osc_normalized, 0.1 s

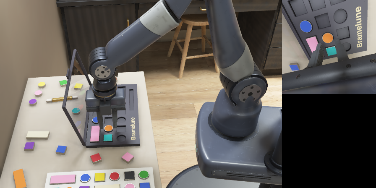R 453 102 43, 0 0 -100, -98 -19 0, 30. Base. Camera 252 829 781, 10 -76 -64, -99 -13 -1

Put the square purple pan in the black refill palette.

[-0.003, 0.112, 0.029, -0.008, -0.001, 0.097, 0.34, 0.000, 0.000, 0.000]
